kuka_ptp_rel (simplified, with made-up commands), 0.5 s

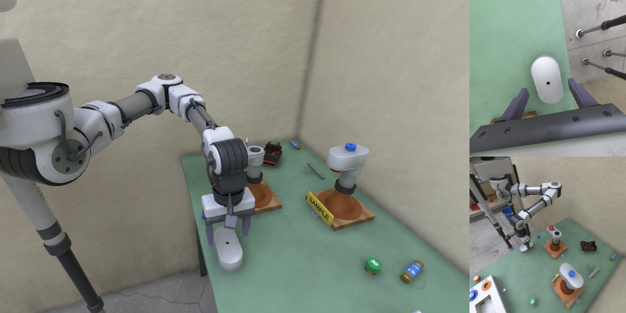R joints -50 94 96 138 -88 -84 8, 546 -104 71, 0 0 -100, -99 11 0, 78. Torso joints 686. Base. Camera 398 -452 519, 36 78 -51, 91 -41 2

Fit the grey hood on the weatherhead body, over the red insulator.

PTP_REL {A1 0.78, A2 -3.17, A3 7.73, A4 -1.25, A5 7.77, A6 2.99, A7 -0.42}
SET_torso({t1 4.3})
